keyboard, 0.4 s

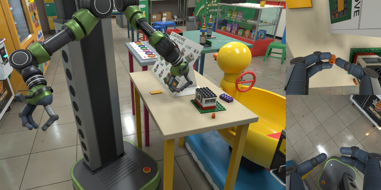R -367 422 576, -9 91 -41, -95 4 30, 30, tips 0 -24 130, 12 23 131, -12 23 131. L 166 477 944, 2 100 -6, 100 -1 8, 5, tips 0 12 129, 12 -13 132, -12 -8 130. Base. Camera 542, -2 46 89, 100 3 0

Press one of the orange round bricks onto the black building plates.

L> d88 r37 w1 k2 q38 j3 x5 thumb 0 -1 -1 index 0 0 -1 middle 0 2 -1
